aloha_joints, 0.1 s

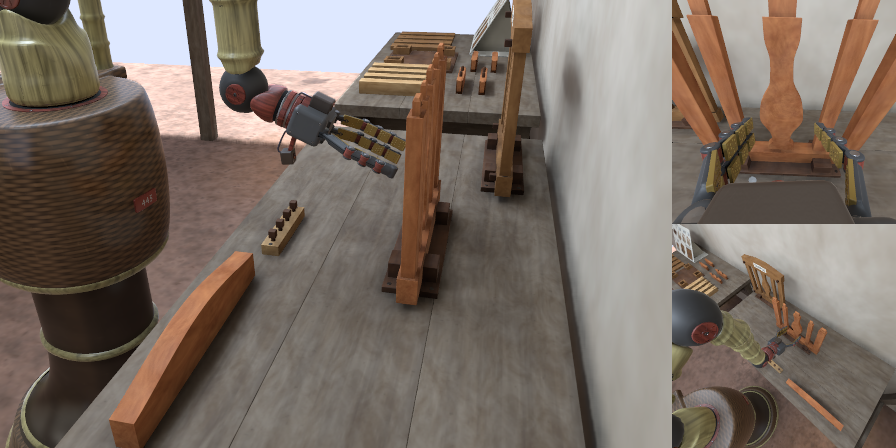R joints -9 29 35 115 -1 -66 -4, 658 102 173, 91 16 -40, 20 -98 6, 96. Torso joints 208. Base. Camera 942 -796 553, -35 81 -47, 92 39 -2
[-0.150, 0.500, 0.610, 2.008, -0.022, -1.146, -0.065, 0.73, 0.208, 0.000, 0.000, 0.000]

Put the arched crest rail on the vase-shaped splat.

[-0.064, 0.439, 0.582, 2.071, -0.152, -1.004, -0.205, 0.42, 0.208, 0.000, 0.000, 0.000]
